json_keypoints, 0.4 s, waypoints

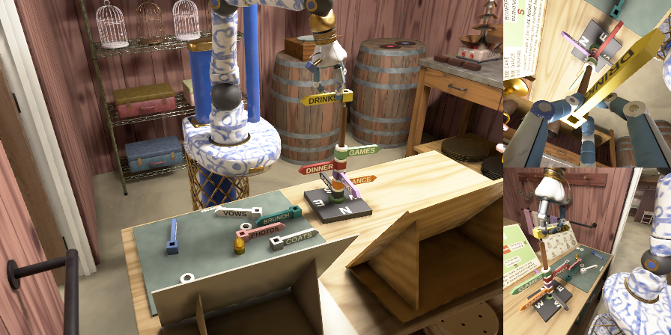R 452 193 384, 5 23 -97, -100 4 -4, 23, tips 0 -13 148, 12 11 147, -25 16 146. Base. Camera 1335 -412 731, -82 32 -48, 38 92 -4
{"arm": {"points": [445.4, 165.9, 501.0, 473.4, 192.4, 385.3, 430.2, 194.3, 383.4], "thumb": [0.0, -12.7, 148.0], "index": [12.3, 11.3, 146.8], "middle": [-24.8, 16.1, 146.5]}, "base": [0.0, 0.0, 0.000]}

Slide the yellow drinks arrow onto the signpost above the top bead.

{"arm": {"points": [445.5, 167.2, 411.7, 466.9, 192.5, 295.4, 438.4, 193.5, 293.9], "thumb": [0.0, 1.6, 140.7], "index": [9.7, 0.8, 143.7], "middle": [-20.9, 8.7, 145.1]}, "base": [0.1, -0.1, 0.000]}
